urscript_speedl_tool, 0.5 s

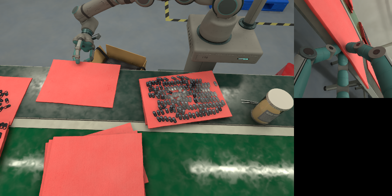R -337 783 701, -8 14 -99, -87 -50 0, 9, tips 0 -14 179, 15 8 180, -10 5 180. Camera 791, 3 85 53, 100 -3 0

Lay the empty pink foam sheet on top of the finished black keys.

speedl(in_tool([0.103, 0.059, 0.012, 0.00, 0.00, 0.00]), a=5)
rq_move(244)
set_thumb([0.000, 0.043, -0.025])
set_index([-0.052, -0.030, -0.040])
set_middle([0.046, -0.027, -0.041])
